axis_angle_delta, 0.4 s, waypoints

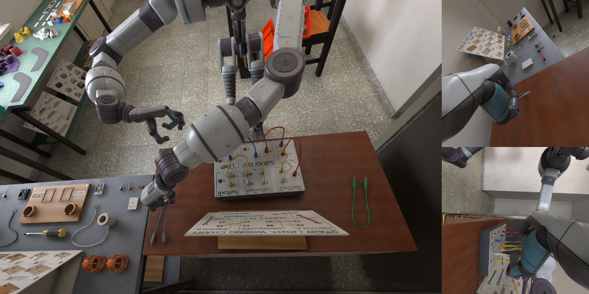R 603 -290 179, 65 57 -50, -58 80 15, 27, tips 24 25 133, 25 91 135, 8 54 93. L 831 -356 50, 21 5 -98, -24 97 0, 0, tips 24 -50 134, 28 -65 136, 9 -54 85. Base. Camera 1030 -27 799, -49 -12 -86, 3 99 -16

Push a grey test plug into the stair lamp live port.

right position: 0.9 1.1 -0.1; rotation: -0.31 -0.26 0.92 5.5; gripper: 2.7; thumb: 0.0 0.0 0.0; index: 0.0 0.0 0.0; middle: 0.0 0.0 0.0
left position: 0.7 0.0 9.0; rotation: 0.13 0.99 0.05 0.2; thumb: 0.1 -1.2 -0.7; index: 0.1 1.1 -0.7; middle: 0.0 -0.1 -0.6
base: 0.0 0.0 0.0
